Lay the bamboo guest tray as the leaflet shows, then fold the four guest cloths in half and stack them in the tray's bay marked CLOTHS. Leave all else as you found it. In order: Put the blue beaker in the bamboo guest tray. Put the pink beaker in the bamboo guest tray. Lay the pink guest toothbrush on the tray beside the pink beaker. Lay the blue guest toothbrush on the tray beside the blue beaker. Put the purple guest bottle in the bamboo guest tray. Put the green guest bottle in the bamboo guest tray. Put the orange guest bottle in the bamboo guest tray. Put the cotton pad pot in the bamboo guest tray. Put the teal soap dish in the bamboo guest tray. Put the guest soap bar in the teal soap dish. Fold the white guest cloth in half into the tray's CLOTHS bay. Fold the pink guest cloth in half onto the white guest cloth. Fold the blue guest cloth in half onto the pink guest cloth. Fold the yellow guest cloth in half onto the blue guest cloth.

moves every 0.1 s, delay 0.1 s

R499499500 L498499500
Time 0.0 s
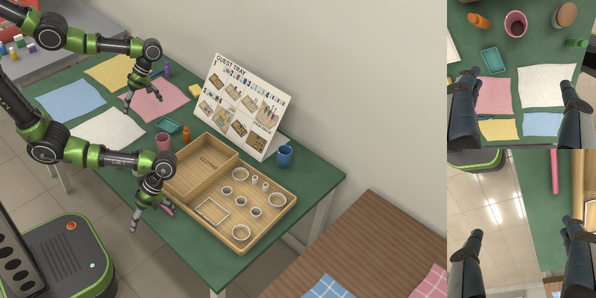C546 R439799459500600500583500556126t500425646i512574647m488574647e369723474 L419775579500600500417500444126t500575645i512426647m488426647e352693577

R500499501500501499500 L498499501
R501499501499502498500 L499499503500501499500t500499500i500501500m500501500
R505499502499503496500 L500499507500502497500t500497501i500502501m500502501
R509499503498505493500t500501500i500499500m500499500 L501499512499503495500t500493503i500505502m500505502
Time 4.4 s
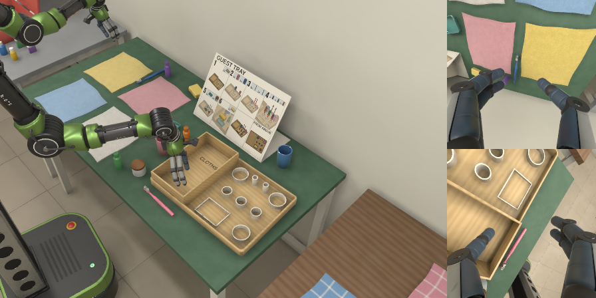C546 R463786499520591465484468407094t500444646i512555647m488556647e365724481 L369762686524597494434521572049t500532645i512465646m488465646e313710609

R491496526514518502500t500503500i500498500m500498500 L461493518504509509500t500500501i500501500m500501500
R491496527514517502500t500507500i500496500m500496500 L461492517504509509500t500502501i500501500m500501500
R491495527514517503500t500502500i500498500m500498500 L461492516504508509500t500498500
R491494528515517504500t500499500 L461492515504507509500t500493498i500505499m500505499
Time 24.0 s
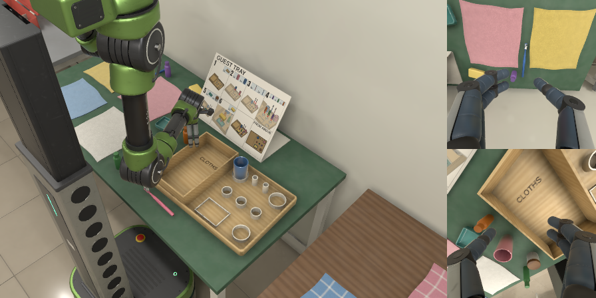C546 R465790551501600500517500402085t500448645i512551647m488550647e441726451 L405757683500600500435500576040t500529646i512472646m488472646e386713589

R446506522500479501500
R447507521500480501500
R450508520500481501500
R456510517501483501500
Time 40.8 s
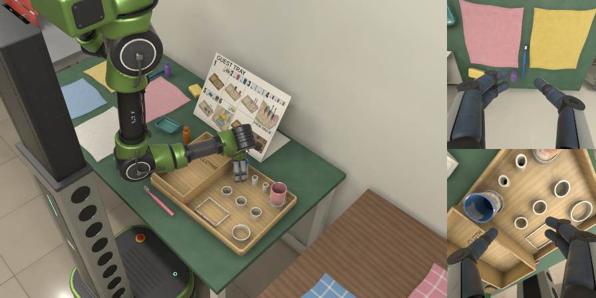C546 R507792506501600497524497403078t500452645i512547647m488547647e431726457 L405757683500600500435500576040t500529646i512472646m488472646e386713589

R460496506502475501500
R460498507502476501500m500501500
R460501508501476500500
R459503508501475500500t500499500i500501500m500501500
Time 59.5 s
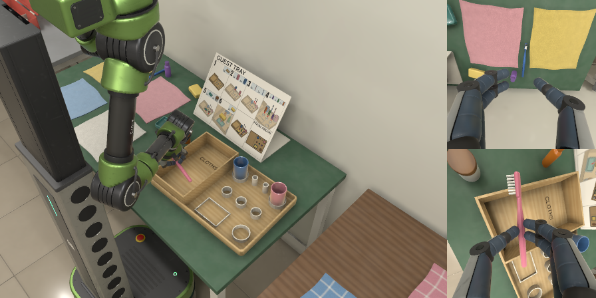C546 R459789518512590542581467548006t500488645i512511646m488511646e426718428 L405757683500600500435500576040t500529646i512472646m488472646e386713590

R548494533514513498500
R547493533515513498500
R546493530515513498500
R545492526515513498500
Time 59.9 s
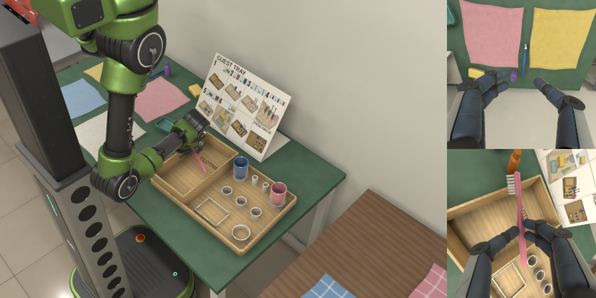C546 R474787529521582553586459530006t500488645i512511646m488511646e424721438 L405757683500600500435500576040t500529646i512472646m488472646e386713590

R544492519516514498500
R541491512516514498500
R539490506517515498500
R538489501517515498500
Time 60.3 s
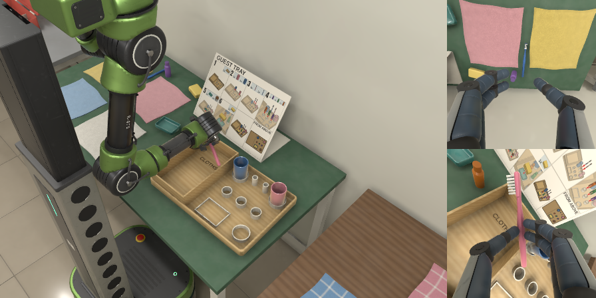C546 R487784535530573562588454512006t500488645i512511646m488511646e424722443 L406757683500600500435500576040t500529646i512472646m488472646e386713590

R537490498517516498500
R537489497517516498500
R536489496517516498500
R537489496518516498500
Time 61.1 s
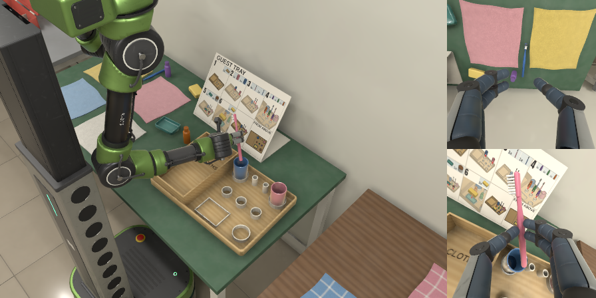C546 R513777534557543570581457460006t500488645i512511646m488511646e421723452 L405757683500600500435500576040t500529646i512472646m488472646e386713590

R536489497517516498500
R536490497518515498500
R535491495518515499500
R533493492517515499500
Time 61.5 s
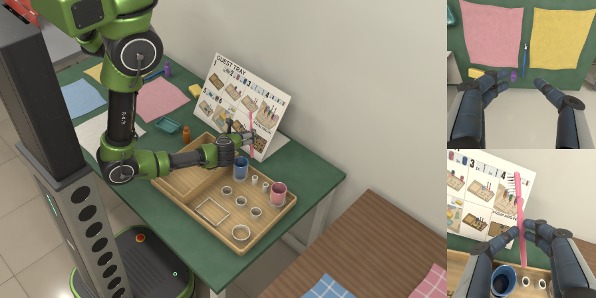C546 R525773534570528566571465439006t500488645i512511646m488511646e423724454 L405757683500600500435500576040t500529646i512472646m488472646e386713590

R528497486517515499500
R523501480516515498500
R517506472516515498500
R513510466515515498500
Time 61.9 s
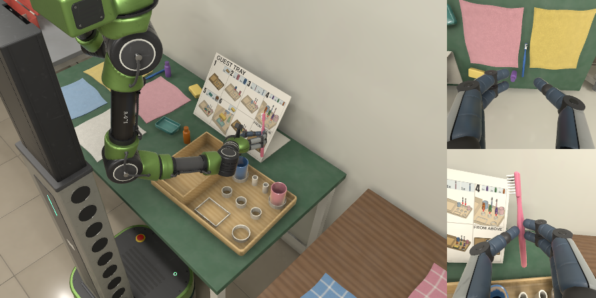C546 R534773528580516558560477423006t500488645i512511646m488511646e425725457 L406757683500600500435500576040t500529646i512472646m488472646e386713590

R509513461515514499500
R508515460515514499500
R506516461514513499500
R505517464513512498500
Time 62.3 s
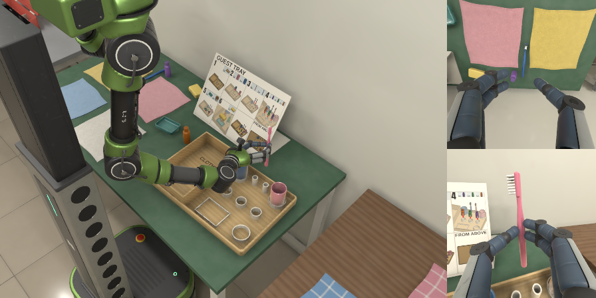C546 R537776517588507548548489413006t500488645i512511646m488511646e425725459 L405757683500600500435500576040t500529646i512472646m488472646e386713590

R502519469511510499500
R500520475508508499500
R498519482505505499500
R496518488
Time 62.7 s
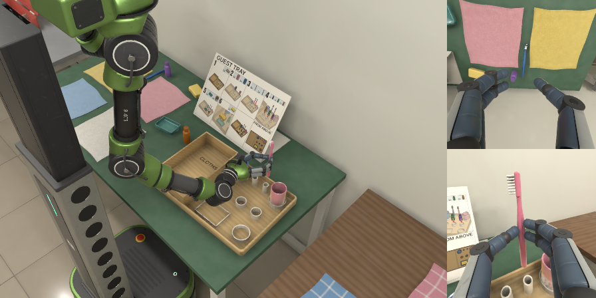C546 R537783507592500538538499408006t500488645i512511646m488511646e429725461 L406757683500600500435500576040t500529646i512472646m488472646e386713590

R496514493501502500500
R498510496
R498506498
hold
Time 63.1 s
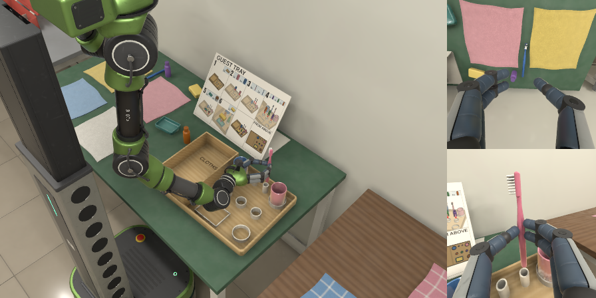C546 R537787505593500537537500407006t500488645i512511646m488511646e431726462 L405757683500600500435500576040t500529646i512472646m488472646e386713590

hold
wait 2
R498501500499500500500
R497502502498499499500
R496504502
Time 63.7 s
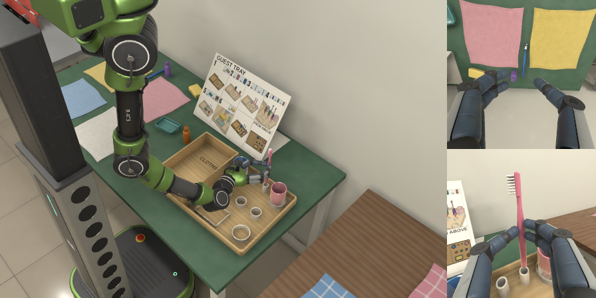C546 R536788506593500537537499407006t500488645i512511646m488511646e431726462 L405757683500600500435500576040t500529646i512472646m488472646e386713590

R498506501
R499507500499500500500
R500507499
R500507499
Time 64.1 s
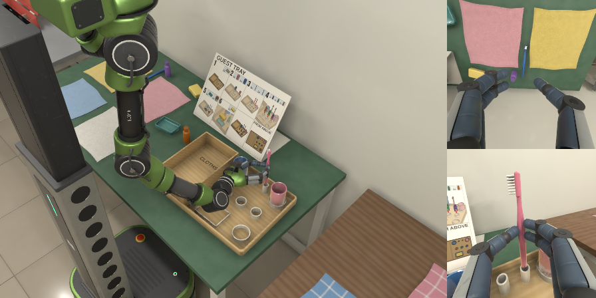C546 R536790506593500537537497407006t500488645i512511646m488511646e432726462 L405757683500600500435500576040t500529646i512472646m488472646e386713590

R500507499
R499507499
R499507499
R499507499
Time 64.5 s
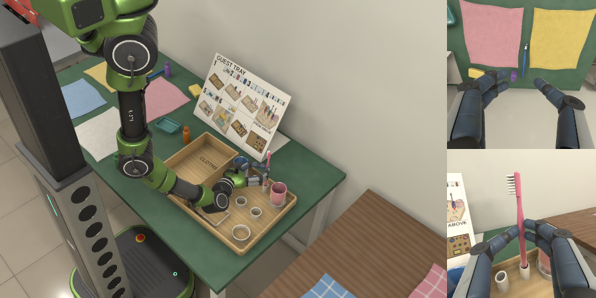C546 R535792506593500537537497407006t500488645i512511646m488511646e434726462 L406757683500600500435500576040t500529646i512472646m488472646e386713590

R500507499
R500507499
R500508499
R500508499
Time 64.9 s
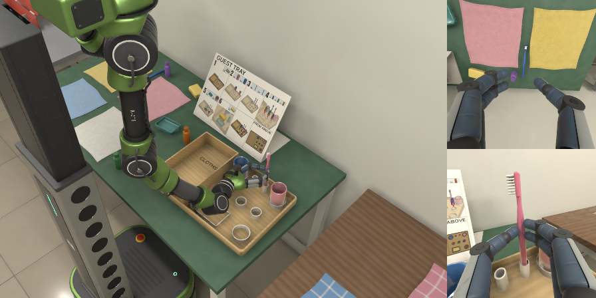C546 R536795506593500537537497407006t500488645i512511646m488511646e437727462 L405757683500600500435500576040t500529646i512472646m488472646e386713590

R500507499
R500507499
R499507499
R499507499
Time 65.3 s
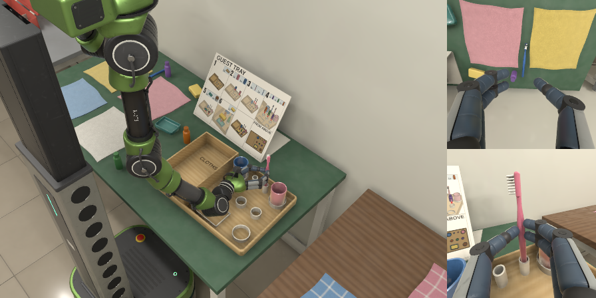C546 R536797506593500537537497407006t500488645i512511646m488511646e440727463 L405757683500600500435500576040t500529646i512472646m488472646e386713590

R500507499
R500507499
R500507499
R499507499
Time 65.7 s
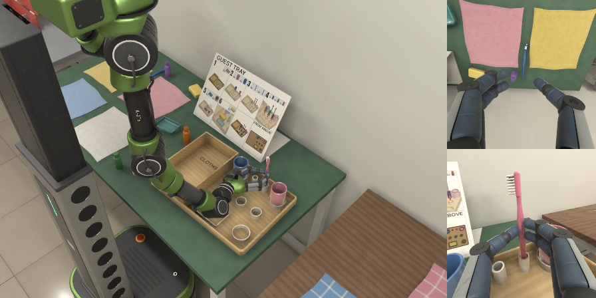C546 R536800506593500537537497407006t500488645i512511646m488511646e443727463 L405757683500600500435500576040t500529646i512472646m488472646e386713590

R500507499
R500506499
hold
hold
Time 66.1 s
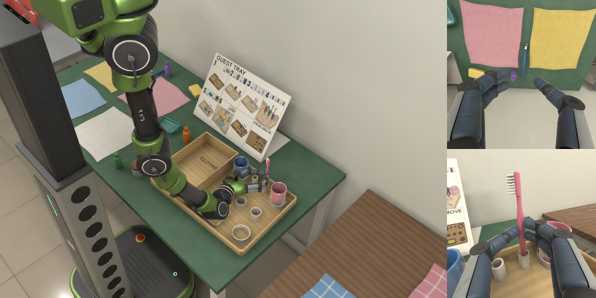C546 R536802506593500537537497407006t500488645i512511646m488511646e447727464 L405757683500600500435500576040t500529646i512472646m488472646e386713590

R499499499
hold
hold
hold
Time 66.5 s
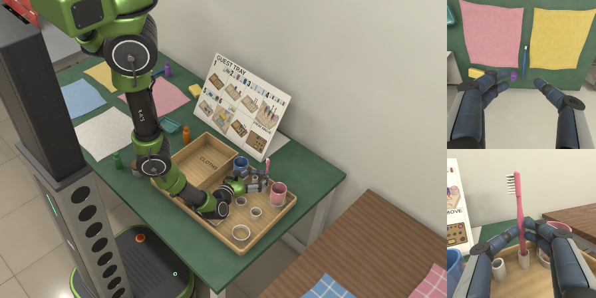C546 R536801506593500537537497407006t500488645i512511646m488511646e446727463 L406757683500600500435500576040t500529646i512472646m488472646e386713590

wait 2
Rt500504498i500496499m500496499
Rt500500499i500499500m500499500
Rt500498500i500502500m500502500
Rt500497500i500503500m500503500
Rt500497500i500504500m500504500
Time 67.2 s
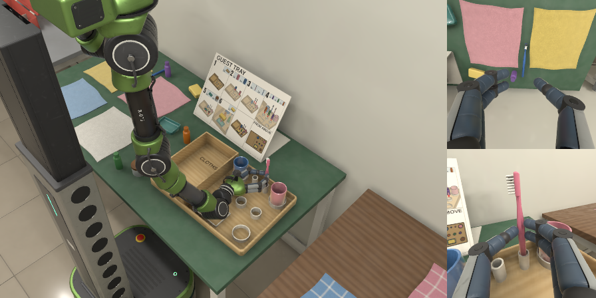C546 R536801506593500537537497407010t500486645i512513646m488513646e446727463 L405757683500600500435500576040t500529646i512472646m488472646e386713590

Rt500492500i500508500m500508500
Rt500493501m500508500
Rt500494501i500506500
hold
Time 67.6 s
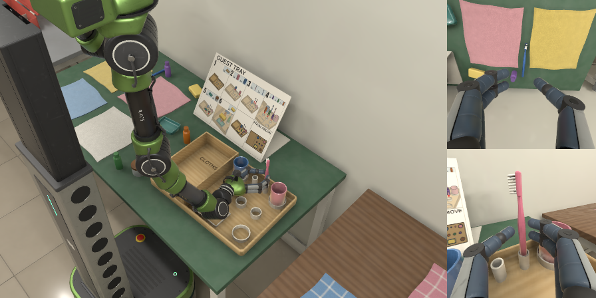C546 R536801506593500537537497407025t500479645i512520646m488520646e446727463 L405757683500600500435500576040t500529646i512472646m488472646e386713590

hold
hold
hold
hold
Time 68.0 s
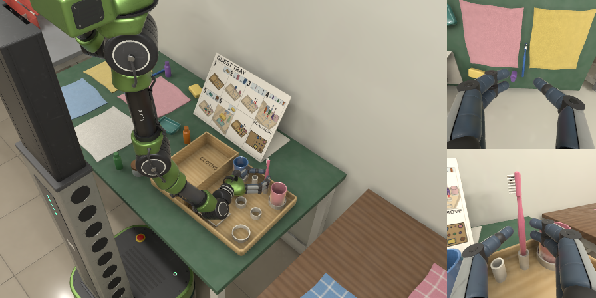C546 R536801506593500537537497407027t500478645i512522646m488522646e446727463 L406757683500600500435500576040t500529646i512472646m488472646e386713590

hold
hold
R498499498
R495498497
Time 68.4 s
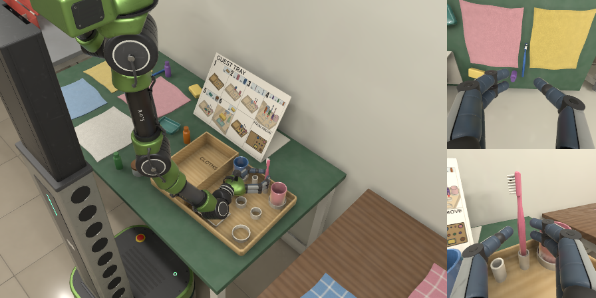C546 R536801506593500537537497407027t500478645i512522646m488522646e446727463 L406757683500600500435500576040t500529646i512472646m488472646e386713590

R491497495
R487495493
R486491489500502499500
R486487485500505499500
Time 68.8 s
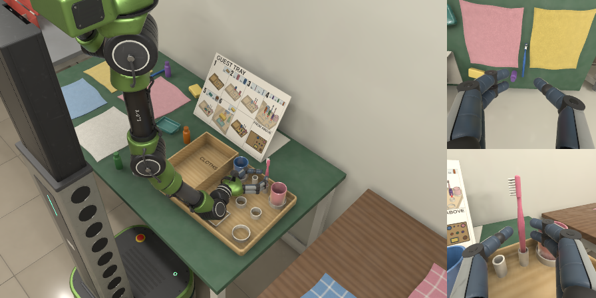C546 R532800504593500537537497407027t500478645i512522646m488522646e440727463 L406757683500600500435500576040t500529646i512472646m488472646e386713589

R489483478500509500500
R494480472501513500500
R502476467501517500500
R509474465502519501500t500499500i500501500m500501500
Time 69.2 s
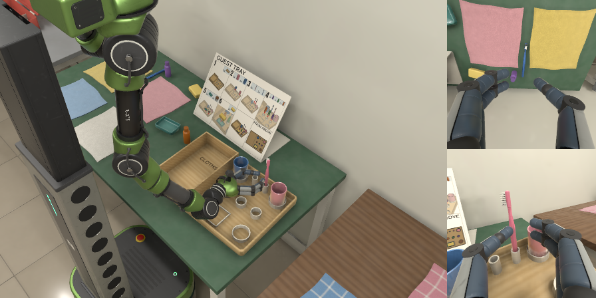C546 R530794496597500525525497403027t500477645i512522646m488522646e428725463 L405757683500600500435500576040t500529646i512472646m488472646e386713590

R515475468504517503500
R519478473506513506500t500498500m500502500
R524483480509507510500
R526487486511503513500t500498500i500502500
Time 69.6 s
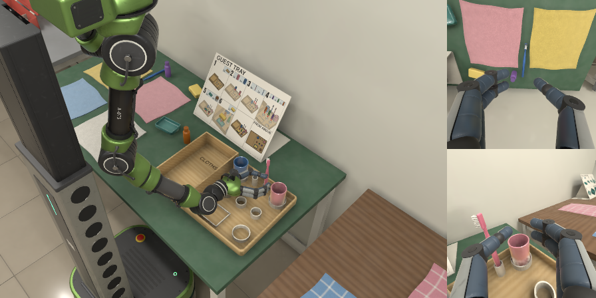C546 R536787487599506510510504401030t500476645i512523646m488523646e421724463 L405757683500600500435500576040t500529646i512472646m488472646e386713590

R527492489513499517500t500499500m500501500
R526495490513497519500t500498500i500502500m500502500
R524499488512496521500t500499500
R521501485511497522500t500498500i500502500m500502500
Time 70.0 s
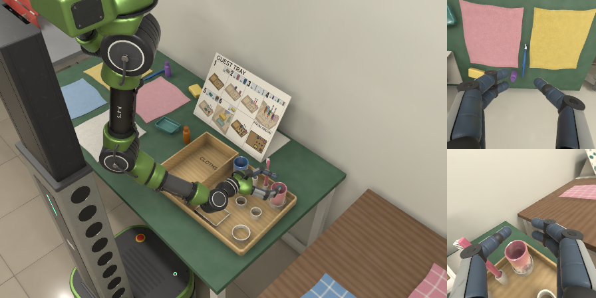C546 R544785484596523514510520402034t500474646i512525646m488525646e423724466 L406757683500600500435500576040t500529646i512472646m488472646e386713590

R518502482509499523500t500499500
R515503479508500524500t500498500i500502500m500502500
R511504475507502525500t500499500m500501500
R509505472506504525500t500498500i500502500m500502500
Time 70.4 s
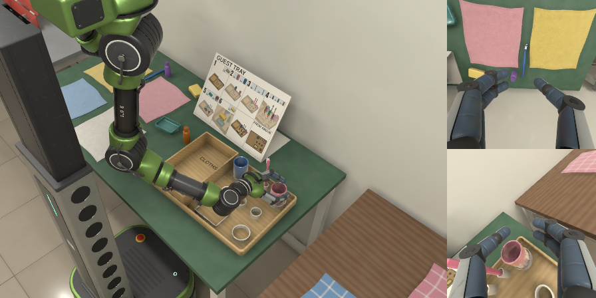C546 R550787478587546519504531405037t500472646i512527646m488527646e428725467 L405757683500600500435500576040t500529646i512472646m488472646e386713590

R505505469505506525500t500499500m500501500
R503505467504507525500t500498500m500502500
R500504464504509524500t500499500i500501500
R497503463504511523500t500498500i500502500m500502500
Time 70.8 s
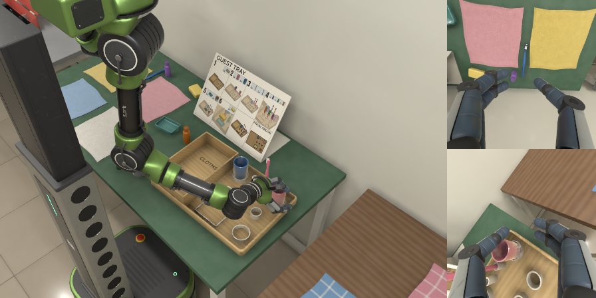C546 R551789468572567516488535407041t500471646i512528646m488528646e432726468 L406757683500600500435500576040t500529646i512472646m488472646e386713590

R494502462503512523500
R493501461503513522500t500498500i500502500m500502500
R491500461502514522500
R490499460502515521500t500498500i500502500m500502500
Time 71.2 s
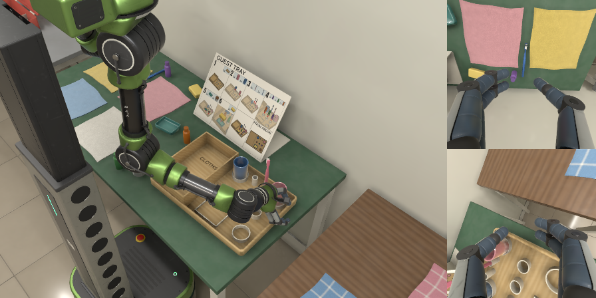C546 R548790455555583510467533412044t500469646i512530646m488530647e435726467 L406757683500600500435500576040t500529646i512472646m488472646e386713590

R488497460502516520500t500499500m500501500
R487496461502517519500t500498500i500502500m500502500
R486495461502518518500t500499500
R485494462502519518500t500498500i500502500m500502500
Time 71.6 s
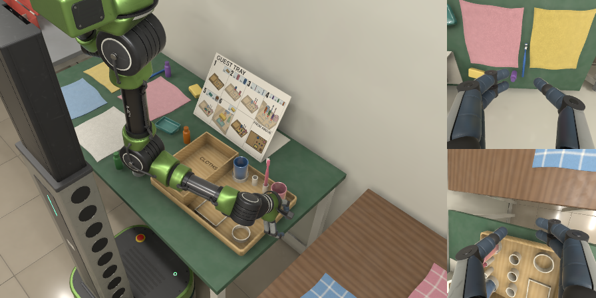C546 R544790443538593504445526421048t500467646i512532646m488532646e439727467 L406757683500600500435500576040t500529646i512472646m488472646e386713590

R484492463502520517500
R483492464502521516500t500498500i500502500m500502500
R482491465502521515500
R482490466502521514500t500498500i500502500m500502500
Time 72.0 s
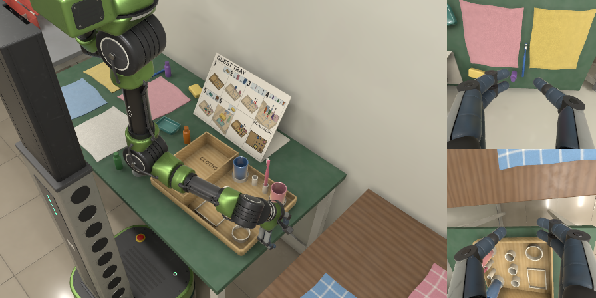C546 R538787431520598501424516437051t500465646i512533646m488533646e441727466 L406757683500600500435500576040t500529646i512472646m488472646e386713590

R482489467501521513500
R483488469501521512500
R484489473501519511500t500499500m500501500
R487490477501517509500
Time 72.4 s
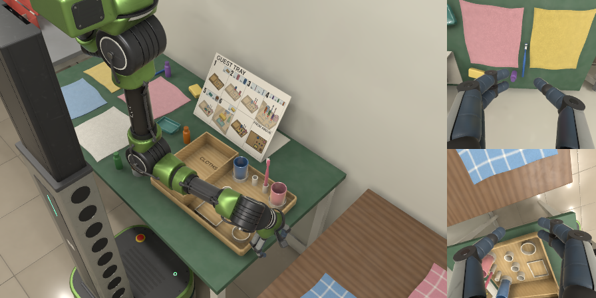C546 R532784421507600499410506456054t500464646i512535646m488535646e443727464 L406757683500600500435500576040t500529646i512472646m488472646e386713590

R490493483501513507500
R493495488500509504500
R496497493500505502500
hold
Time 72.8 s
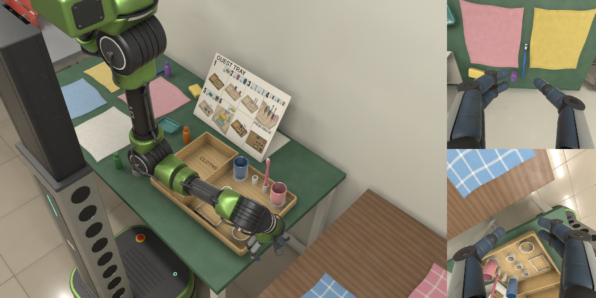C546 R529782416501600500405501467054t500464646i512535646m488535646e444727464 L406757683500600500435500576040t500529646i512472646m488472646e386713590

hold
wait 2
R499499500 L499500499
L499502499
Re500506500 L499505499e500505501
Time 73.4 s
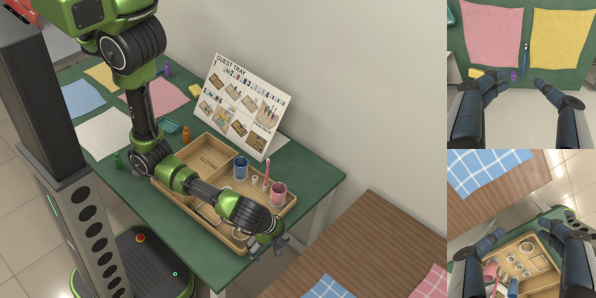C546 R529782416500600500405500468054t500464646i512535646m488535646e444727464 L406757683500600500435500576040t500529646i512472646m488472646e386713590

Re501510499 L499508499e500509501
Re501513499 L499511499e501513501
Re502515499 L500512499e501514501
Re502517499 L500515499e501516501
